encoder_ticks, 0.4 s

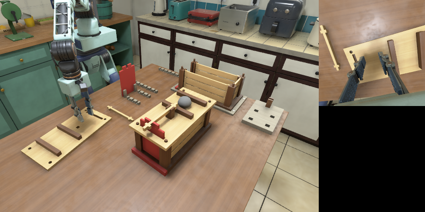R joints 41 64 4 55 -2 61 -46, 548 -417 89, 3 2 -100, 13 -99 -2, 42. Torso joints 393. Base. Camera 1211 -726 625, -51 62 -60, 77 63 0
2519,2775,2094,2671,2026,2739,1524,42,393,0,0,2048

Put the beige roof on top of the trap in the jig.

2570,2871,2087,2500,2016,2824,1458,42,393,0,0,2048
